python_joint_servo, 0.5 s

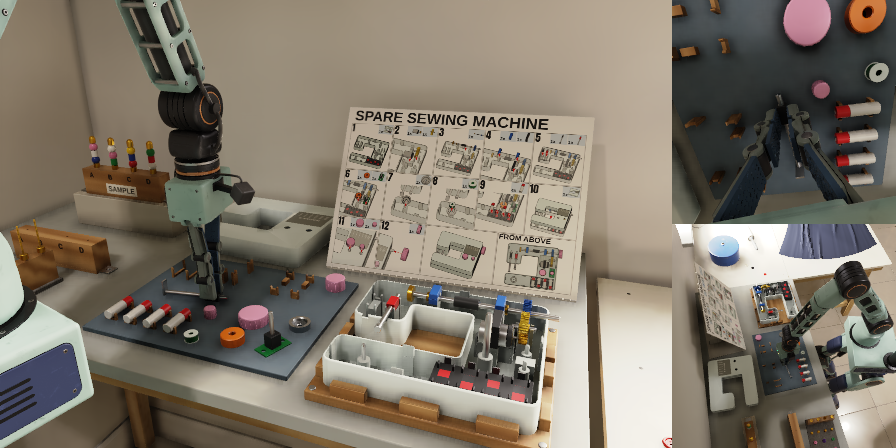R joints -14 31 -1 126 3 22 78, 403 90 37, 1 1 -100, -93 -37 -1, 11. Torso joints 360. Base. Camera -104 -544 449, 74 56 -37, 60 -80 -2
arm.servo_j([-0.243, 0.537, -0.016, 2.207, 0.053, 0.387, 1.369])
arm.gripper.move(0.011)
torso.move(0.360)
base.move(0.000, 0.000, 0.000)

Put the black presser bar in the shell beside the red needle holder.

arm.servo_j([-0.197, 0.476, 0.003, 2.196, 0.025, 0.467, 1.281])
arm.gripper.move(0.000)
